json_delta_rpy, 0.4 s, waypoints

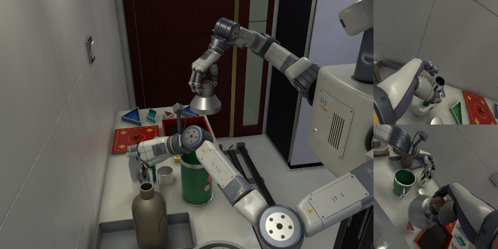R 432 -316 330, 0 0 -100, 93 37 0, 42, tips 15 17 124, 24 74 125, 7 74 125, -10 43 56, -22 42 51. L 677 -151 216, 33 -81 -49, -92 -38 0, 56, tips 15 -11 125, 23 -82 126, 6 -83 125, -9 -40 66, -21 -39 59. Base. Camera 637 697 750, -11 -87 -48, -99 15 -4

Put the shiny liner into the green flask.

{"right": {"position": {"x": -0.2, "y": 0.4, "z": 0.6}, "grip": 0.28, "thumb": {"thumb_x": 2.2, "thumb_y": 28.1, "thumb_z": -7.0}, "index": {"index_x": -1.7, "index_y": -13.1, "index_z": -3.0}, "middle": {"middle_x": -0.4, "middle_y": -14.9, "middle_z": -4.9}, "ring": {"ring_x": -0.5, "ring_y": -0.4, "ring_z": 0.5}, "little": {"little_x": 0.7, "little_y": -0.7, "little_z": 0.9}}, "left": {"position": {"x": 2.7, "y": -7.4, "z": -3.9}, "rotation": {"roll": -0.1, "pitch": 0.0, "yaw": 0.1}, "grip": 0.57, "thumb": {"thumb_x": 0.0, "thumb_y": -2.1, "thumb_z": 0.0}, "index": {"index_x": 0.0, "index_y": 2.6, "index_z": 0.0}, "middle": {"middle_x": 0.0, "middle_y": 2.5, "middle_z": 0.0}, "ring": {"ring_x": 0.0, "ring_y": 0.2, "ring_z": -0.5}, "little": {"little_x": 0.2, "little_y": 0.0, "little_z": -0.4}}, "base": {"forward": 0.0, "left": -0.1, "turn_left": 0.0}}
